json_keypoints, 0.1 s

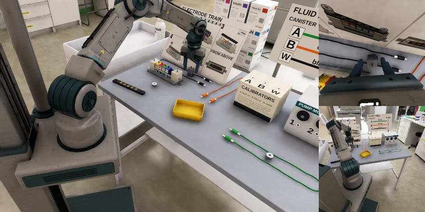R 587 368 39, 0 0 -100, 77 -64 0, 52. Base. Camera 162 -617 637, 20 75 -62, 97 -23 4
{"arm": {"points": [586.6, 368.2, 159.1, 559.2, 391.4, 39.1, 614.3, 345.3, 39.1]}, "base": [0.0, 0.0, 0.000]}

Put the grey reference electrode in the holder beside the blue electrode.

{"arm": {"points": [586.6, 368.4, 158.9, 574.6, 378.7, 38.9, 599.0, 358.3, 39.0]}, "base": [0.2, 0.0, 0.000]}
